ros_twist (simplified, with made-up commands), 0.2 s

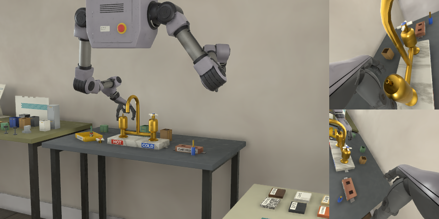R 409 -305 358, 0 0 -100, 85 53 0, 96, tips 15 -12 123, 26 105 124, 5 106 125, -16 106 122, -40 102 103. L 475 282 147, 0 0 -100, -70 71 0, 78, tips 15 1 124, 25 -92 125, 5 -93 125, -11 -40 66, -27 -38 59. Base. Camera -1669 -1038 561, 89 44 -14, 44 -90 0

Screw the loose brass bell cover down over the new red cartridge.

right_twist: {linear: {x: 0.000, y: 0.000, z: 0.000}, angular: {x: 0.00, y: 0.00, z: 0.00}}
right_gripper: {position: 0.096}
right_thumb: {thumb_x: 0.000, thumb_y: 0.000, thumb_z: 0.000}
right_index: {index_x: 0.000, index_y: 0.000, index_z: 0.000}
right_middle: {middle_x: 0.000, middle_y: 0.000, middle_z: 0.000}
right_ring: {ring_x: 0.000, ring_y: 0.000, ring_z: 0.000}
right_little: {little_x: 0.000, little_y: 0.000, little_z: 0.000}
left_twist: {linear: {x: 0.082, y: -0.021, z: -0.001}, angular: {x: 0.00, y: 0.00, z: 0.00}}
left_gripper: {position: 0.077}
left_thumb: {thumb_x: 0.002, thumb_y: -0.008, thumb_z: 0.001}
left_index: {index_x: 0.000, index_y: 0.000, index_z: 0.000}
left_middle: {middle_x: 0.000, middle_y: 0.000, middle_z: 0.000}
left_ring: {ring_x: 0.000, ring_y: 0.000, ring_z: 0.000}
left_little: {little_x: 0.000, little_y: 0.000, little_z: 0.000}
cmd_vel: {linear: {x: 0.000, y: 0.000}, angular: {z: 0.00}}
